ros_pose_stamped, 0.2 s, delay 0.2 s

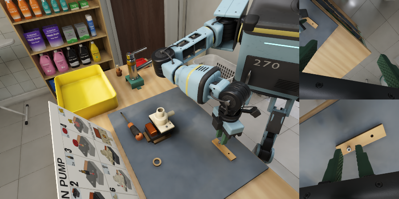R 449 -112 55, 1 0 -100, 70 72 1, 24. L 418 111 359, 0 0 -100, 0 100 0, 110. Base. Camera 909 -84 620, -60 -45 -66, -54 84 -8
right_pose: {position: {x: 0.4486, y: -0.1121, z: 0.0546}, orientation: {x: 0.377, y: 0.926, z: 0.003, w: 0.004}}
right_gripper: {position: 0.0239}
left_pose: {position: {x: 0.4179, y: 0.1106, z: 0.3591}, orientation: {x: -0.001, y: 1.000, z: 0.000, w: 0.000}}
left_gripper: {position: 0.1100}
base: {forward: 0.0000, left: 0.0000, turn_left: 0.000}

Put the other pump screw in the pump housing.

right_pose: {position: {x: 0.4502, y: -0.1159, z: 0.0447}, orientation: {x: 0.379, y: 0.925, z: 0.003, w: 0.003}}
left_pose: {position: {x: 0.4180, y: 0.1112, z: 0.3589}, orientation: {x: -0.001, y: 1.000, z: 0.000, w: 0.000}}
base: {forward: 0.0001, left: 0.0001, turn_left: 0.000}
